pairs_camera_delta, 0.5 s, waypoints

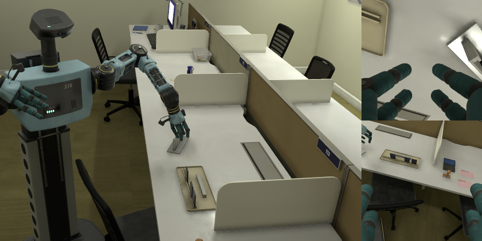R -451 -46 1295, 78 46 43, 34 26 -90, 112, tips 19 -66 131, 19 66 131, -19 66 131, -19 -66 131. L 8 73 1961, 29 85 44, -45 -29 85, 24, tips 19 20 131, 19 -20 131, -19 -20 131, -19 20 131. Base. Camera 1790, 4 -90 -43

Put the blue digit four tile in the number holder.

R: position x=+1 y=+0 z=+0 rotation rx=+0.0 ry=+0.0 rz=-0.1 | L: position x=+17 y=+67 z=-137 rotation rx=+4.8 ry=+38.4 rz=+16.2 grip=+1 thumb thumb_x=+0 thumb_y=+0 thumb_z=+0 index index_x=+0 index_y=+0 index_z=+0 middle middle_x=+0 middle_y=+0 middle_z=+0 ring ring_x=+0 ring_y=+0 ring_z=+0 | base forward=+0 left=+0 turn_left=+0.0
